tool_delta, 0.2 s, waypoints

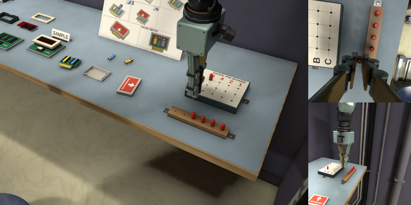R 109 561 628, 0 100 0, -51 0 -86, 11. Camera 1514, -2 70 71, 100 3 0

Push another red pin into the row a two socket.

R538409499500500499489
